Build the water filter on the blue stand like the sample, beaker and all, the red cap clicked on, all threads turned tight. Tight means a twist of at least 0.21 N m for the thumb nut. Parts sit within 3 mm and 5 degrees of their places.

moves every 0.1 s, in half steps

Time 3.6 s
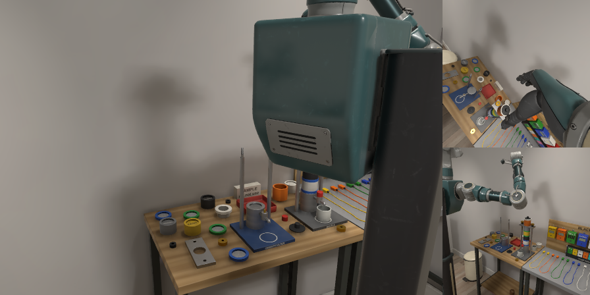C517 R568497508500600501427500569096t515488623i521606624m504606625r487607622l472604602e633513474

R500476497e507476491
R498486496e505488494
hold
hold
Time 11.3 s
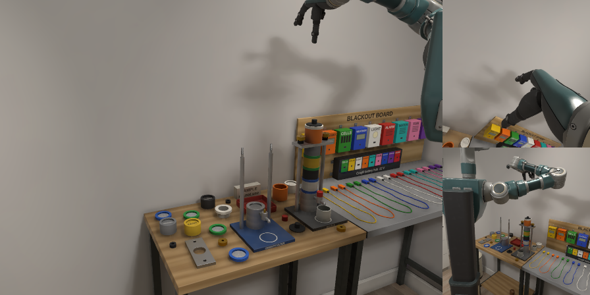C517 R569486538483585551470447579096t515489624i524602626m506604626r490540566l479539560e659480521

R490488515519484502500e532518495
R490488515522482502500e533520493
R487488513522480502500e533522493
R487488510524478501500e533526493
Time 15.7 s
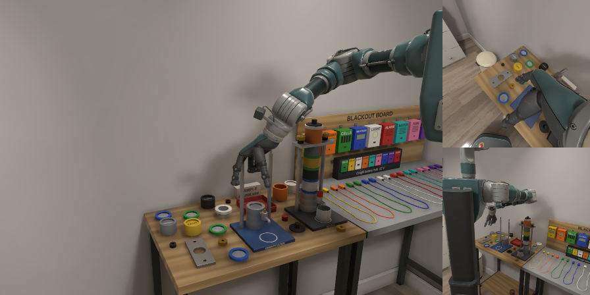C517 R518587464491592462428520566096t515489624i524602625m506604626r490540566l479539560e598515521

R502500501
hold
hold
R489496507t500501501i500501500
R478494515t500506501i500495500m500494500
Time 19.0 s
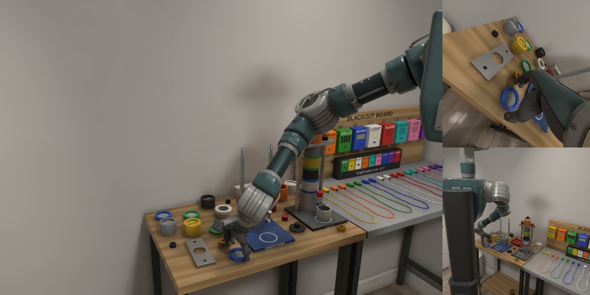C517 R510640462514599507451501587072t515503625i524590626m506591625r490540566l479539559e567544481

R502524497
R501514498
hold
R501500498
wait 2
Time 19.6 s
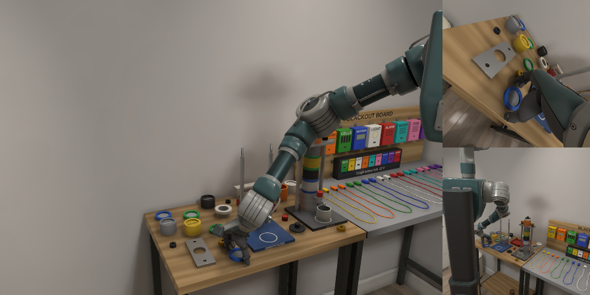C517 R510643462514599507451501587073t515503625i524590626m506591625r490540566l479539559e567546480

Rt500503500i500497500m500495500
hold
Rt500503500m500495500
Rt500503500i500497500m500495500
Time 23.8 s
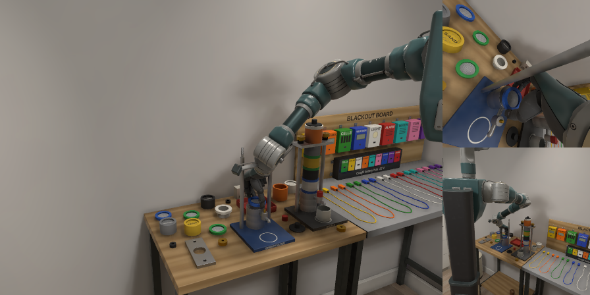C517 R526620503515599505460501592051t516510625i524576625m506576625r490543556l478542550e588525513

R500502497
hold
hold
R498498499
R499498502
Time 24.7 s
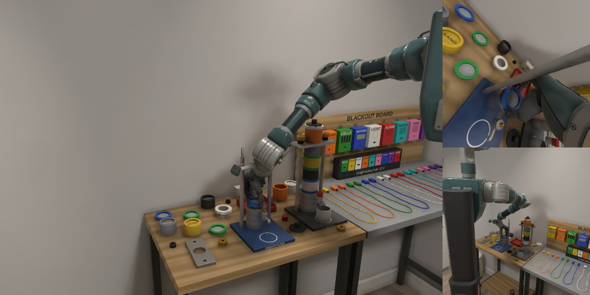C517 R526621504515599505460501592051t516510625i524576625m506576625r490543556l478542550e587525513

R500514497
R501514498
hold
R502504497
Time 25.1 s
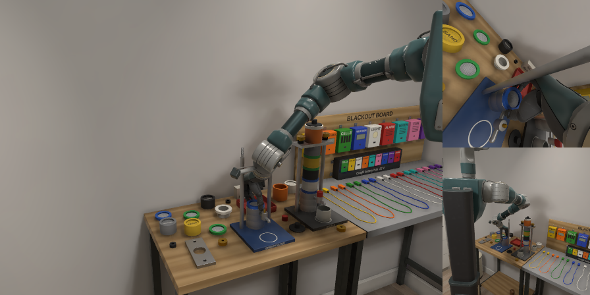C517 R525623504515599505460501592051t516510625i524576625m506576625r490543556l478542550e587526512

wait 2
R501502498t502519498i498489499m500493499
R501498498t501506500i499496500m500498500
Rt500499500i500501500m500501500
Rt500499500
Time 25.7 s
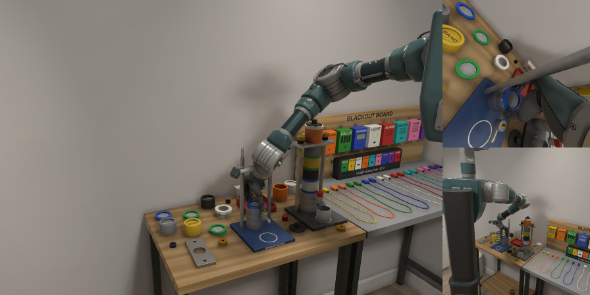C517 R525622504515599505460502592054t515508625i524577626m506577625r490543556l478542550e587526512

R502500497t500499500i500502500m500502500
R502498497t500498500i500502500m500502500
R502488494t500496500i500506500m500506500r500499501l500499501
R505478491t500498500i500507500m500506500r500499502l501497503
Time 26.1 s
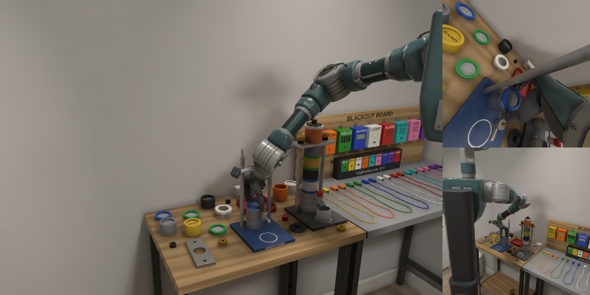C517 R526621504515599505460501592061t515505625i524581626m506581625r490543556l478542551e587526513

R506474482t500501500i500505500m500505500r500498506l500499504
R511476473t500504500r500499504l501498504
R513478464r500497504l501499505
R517480460r500498504l501499504
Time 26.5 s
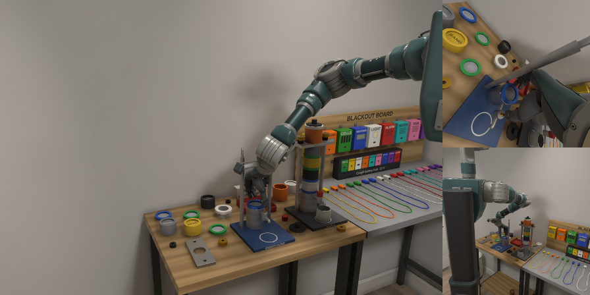C517 R528617498515599505460501592062t516508625i524585626m506585625r490540562l479539557e587524514

R519482454l500500504
R522482449l500500502
R530484449499506502500r500501502
R537490456498512503500
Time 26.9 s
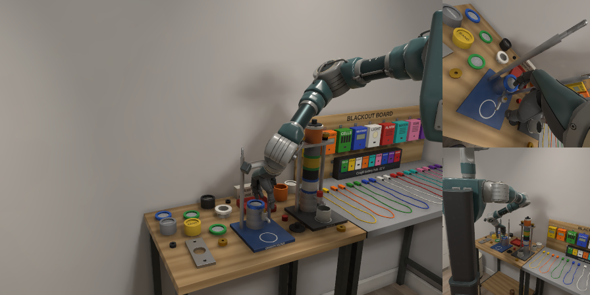C517 R533613489514599504463501593061t516508625i524585626m506585625r490540565l479539559e587523513

R553498468498524506500
R563506481497534510500
R564516502497538513500
R558524523499538512500
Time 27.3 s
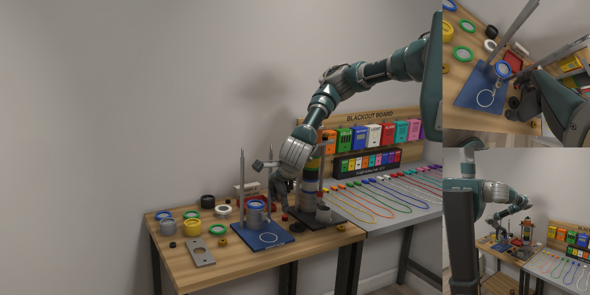C517 R545615487507600499484502599061t516508625i524585626m506585625r490540566l479539559e592527515

R550532547499534512500
R539536564500532510500
R528534565500530510500
R518530558499526507500
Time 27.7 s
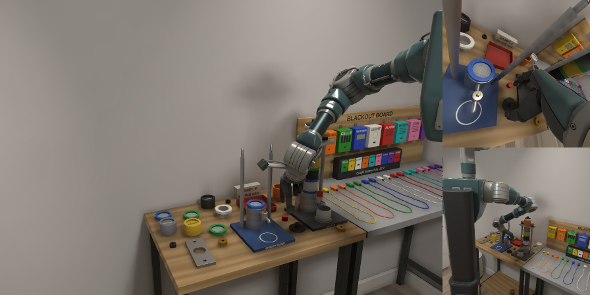C517 R551622499500600498507502600061t516508625i524585626m506585625r490540566l479539559e602530519

R511530557501518506500
R510536561500512503500
R511542564
R510544561
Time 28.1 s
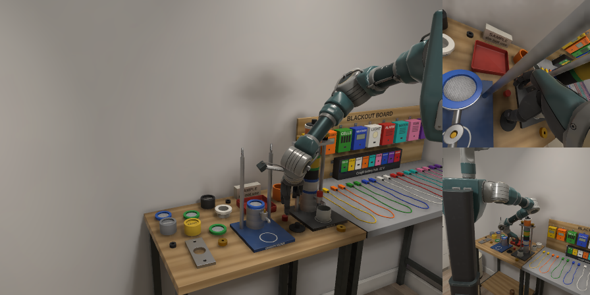C517 R553630512498600497514503599061t516508625i524585626m506585625r490540566l479539559e607532520

R505540542
R504534521
R502520504
R501506498502500501500
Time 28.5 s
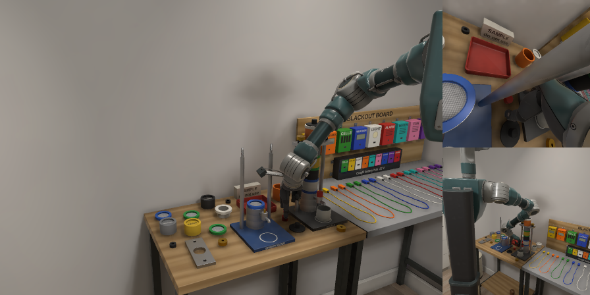C517 R553636517498600497514503599061t516508625i524585626m506585625r490540566l479539559e608534519

hold
hold
hold
R501512498t499504500i500495500m500494500
R501526498t499510500i500489500m500489500
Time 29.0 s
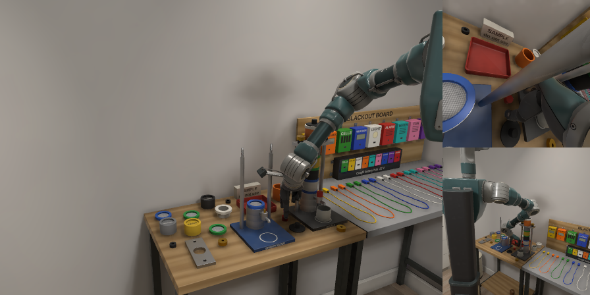C517 R554637517497600498514502599060t515509625i524584626m506584625r490540566l479539559e608535519

R501532498t500511500
R500526497502500501500t500504500i500495500m500495500
Rt500503500i500497500m500498500
R501504496i499497500m500499500
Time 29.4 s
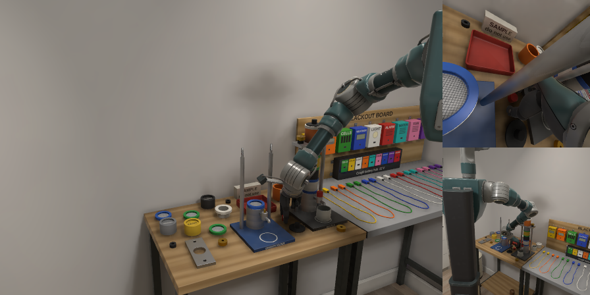C517 R554643517497600498514502599042t515517625i524574626m506574625r490540566l479539559e606538517

Rt501510498i499494499m500495499r500500499l500500499
Rt500503500i500499500m500499500r500500501l501500500
Rt500500499i500502500m500501500
Rt500502500i500496500m500496500r500500501l500500501
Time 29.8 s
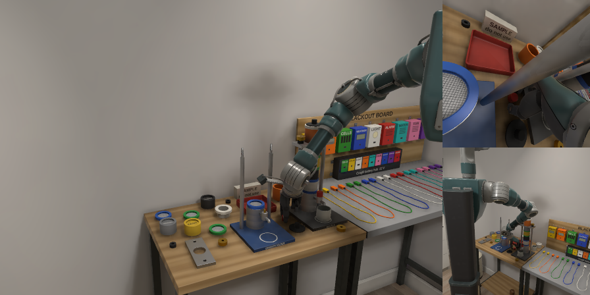C517 R554643517497600498514502599035t515522624i524572625m506572625r490540566l479539559e606538517

Rt500509500i500489500m500490500
Rt500511500m500488500
Ri500495500m500495500
Rt500503500i500497500m500497500
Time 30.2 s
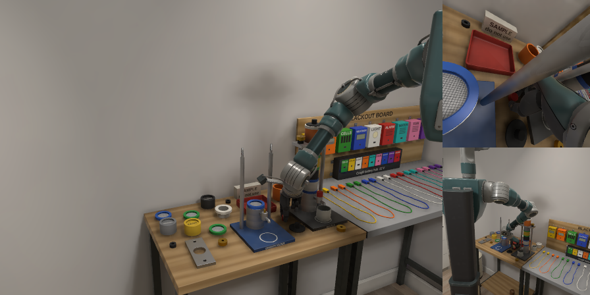C517 R554643517497600498514502599017t515530624i524562626m506562625r490540566l478539560e606538517

Rt501507498i499494498m500497498r500500499l501500499
Rt502517494i498489496m499491496r500500497l501500497
Rt503526489i498486494m499488494
R500492497t503525490i498487495r500500497l501500497
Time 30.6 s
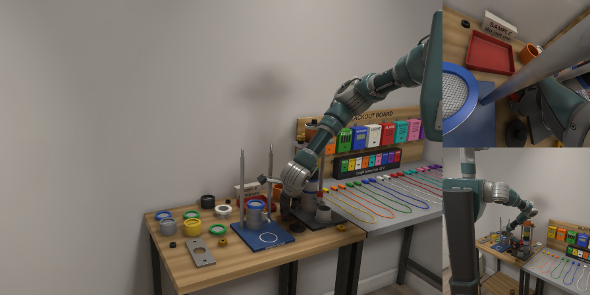C517 R554643517497600498514502599013t515532624i524561625m506560624r490540564l479539557e606538517

R499480494t503525490i498485495m500489496r500500497l501500497
R499466489r500500497
R499454479r500500497l500500498
R498440468t503522491i497486495m500490495r500500497l500500498
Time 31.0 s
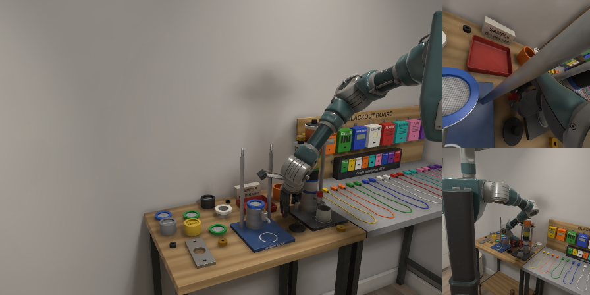C517 R553637515497600498514502599013t515533624i525560625m506560625r491540561l479539555e607535519

R495428458t503519493i497489496m500491496l500500498
R492430453500502500500t503516495i497490497m499492497r500501498l500501498
R487440459500510500500t502515495m499493497
R481450462500520500500t502514496i498491497m499494498r499501498
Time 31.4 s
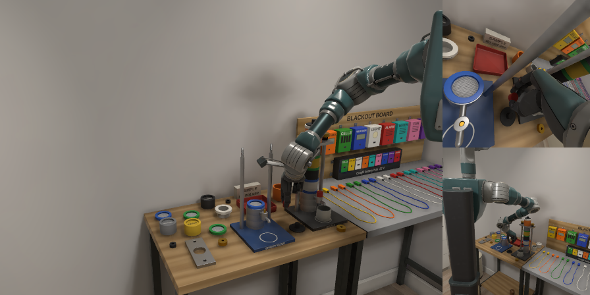C517 R552623507497600499516502599014t515532624i524561626m506560625r491540558l479540552e606530521

R474452462498528499500t502514496m500495498r499501499l500501499
R469454458498532499500t502513496
R467458461500532500500i499492497r500502499l500501499
R464470464501532498500t502514496l500501499
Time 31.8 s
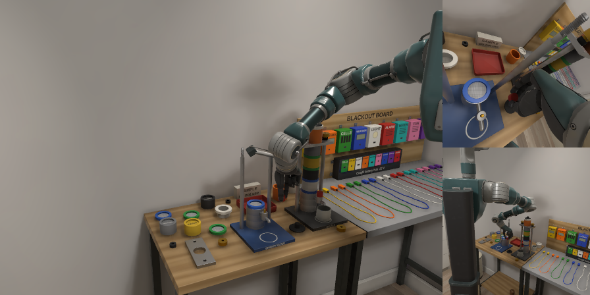C517 R546614500497600498536503593014t515531624i524560625m506560625r490541557l478541551e599530518

R458482469501532498500t502515495i499491497
R452494470500530500500t502517495m500494498r500501499
R453500473500528500500t502517494i498490497m500494497
R460506473500522500500
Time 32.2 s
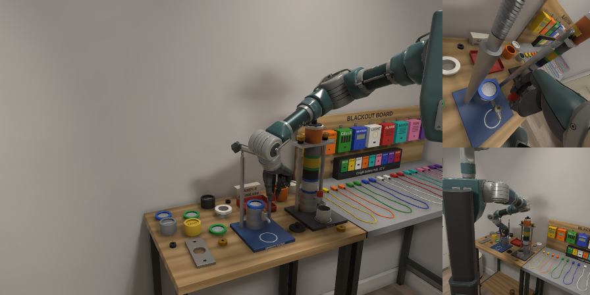C517 R537612494497600499555503583014t515532624i524560625m506560625r490543556l478542550e589533511

R469510475500516500500
R479514478
R488518486
R496518492
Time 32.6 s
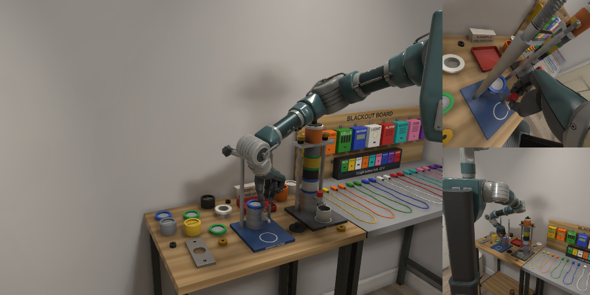C517 R532615491498600498561503579013t515532624i524561626m506560625r490543556l478542550e584536506

hold
R500502497t503517494i498489496m500493497
hold
hold
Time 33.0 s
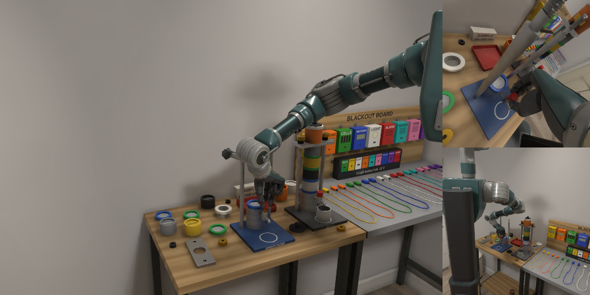C517 R532617491497600498561503579013t515532624i524561626m507560625r490543556l478542550e584537506

R499500494
R501500493500502503500t503518494
R499502494i497488496m499492497
R500504497
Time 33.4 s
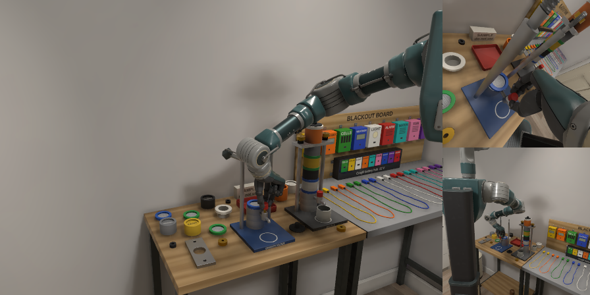C517 R532617490496600498562504579014t515532624i524561625m506560625r490543556l478542550e584537506

R500510497
R502514497
R501516498
R501514498t502517495i499489496m500494497
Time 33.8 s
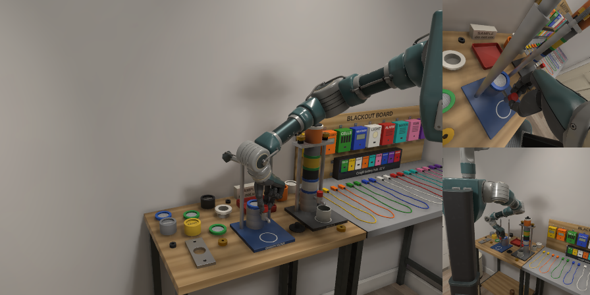C517 R532620490496600498562503579013t515532624i523561626m506560625r490543556l478542550e584538505

R500508497
R500504497
hold
hold
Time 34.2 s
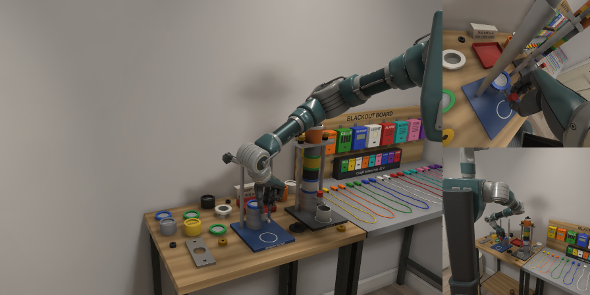C517 R532620490496600499562503579013t515532624i524560625m506560625r490543556l478542550e583539504

Rt502508498i499495498m500497499
Rt501500500i500500501m500499500
Rt500499500i500501500m500501500
Rt500498500i500501500m500501500
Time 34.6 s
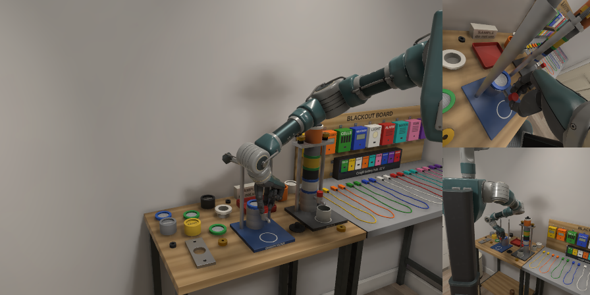C517 R532620490496600498562504579016t514531624i525562626m506561625r490543556l478542550e583539504

Rt500498500i500502499m500502500
Rt500497500i500503500m500503500
R501498496t501493500i500509500m500509500r500499504l500499503
Rt501494500i499507500
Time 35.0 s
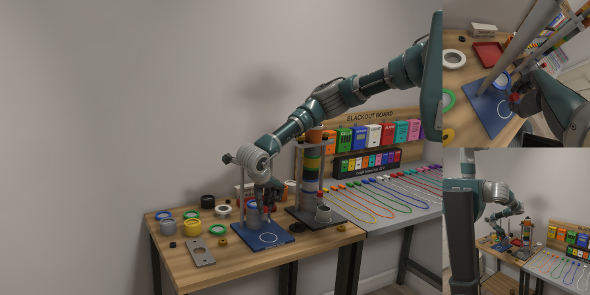C517 R531621490496600498562504579024t514527624i525566626m506566625r490543556l478541551e583539504

Rm500505500r500498507l501498506
Rl500499503
Rr500500504
Rr500500502l500500502
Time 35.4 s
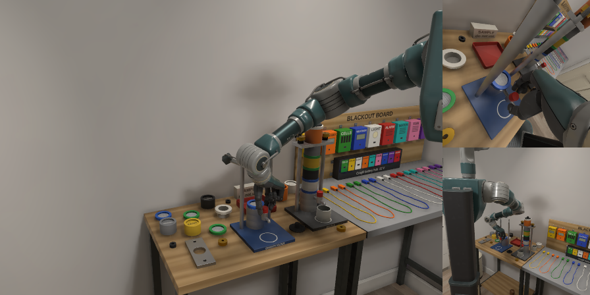C517 R531621490496600498562504579033t515523624i524570625m506571625r490541563l478540556e583539504

Rr500500502
hold
R501490498r500500502l500500502
R501478498r500499501
R501460498
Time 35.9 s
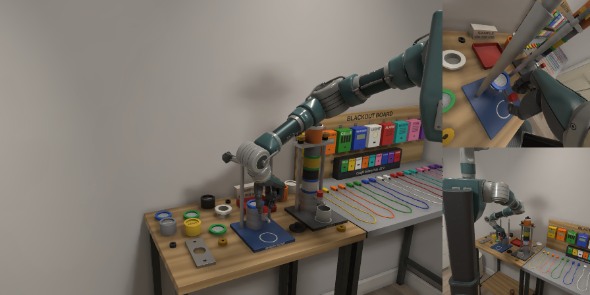C517 R532619490496600498562504579033t515523624i524570625m506571625r490541566l478540559e584538505

R501444496l501500501e496462518
R501436496501498498500e489448517
R501440493502496497500e483442512
R503456492505490497500e479448504
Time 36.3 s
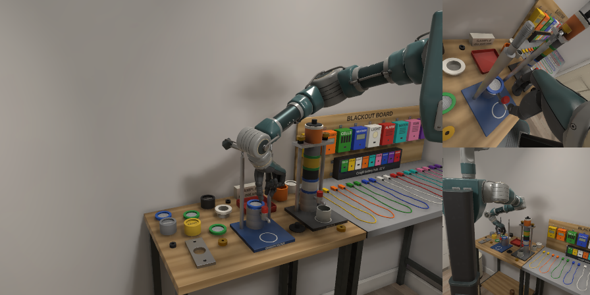C517 R532608489497600499560503580033t515523624i524570625m506571625r490540566l479540560e582529508

R503472490509484495500e475456496
R503488490513476493500e468462485
R501498488519468489500e463472476
R503506490523462487500
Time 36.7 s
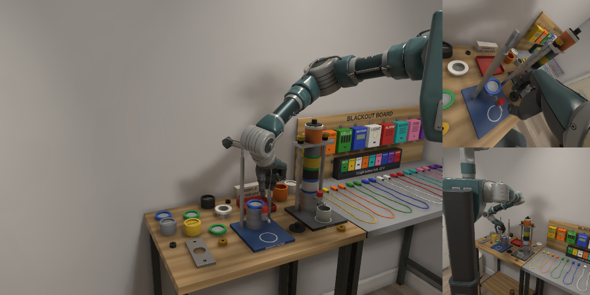C517 R533604488501600508547493588033t515523624i524570625m506571625r490540566l479540560e576521506

R506512487527458488500
R506514487525460491500
R506516487522466495500
R505516491515476497500e491518485
